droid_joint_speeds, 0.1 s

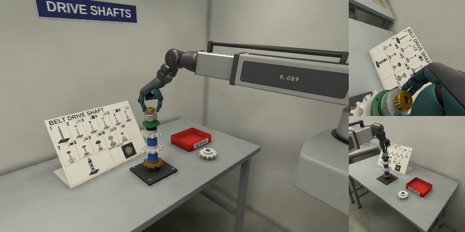R joints -24 95 108 9 -59 -25, 669 310 305, 7 -7 -99, 71 70 0, 40, tips 15 21 122, 23 75 123, 6 75 123, -8 31 76, -18 32 68. Torso joints 693. Base. Camera -82 680 560, 79 -51 -33, -55 -84 -1

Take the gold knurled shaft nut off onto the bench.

[-0.38, 0.00, 0.041, -1.60, -0.40, 2.65, 0.57, 0.000, 0.000, 0.000, 0.000, 0.000, 0.000, 0.000, 0.000, 0.000, 0.000, 0.000, 0.000, 0.000, 0.000, 0.000, 0.000, 0.000, 0.000, 0.00]
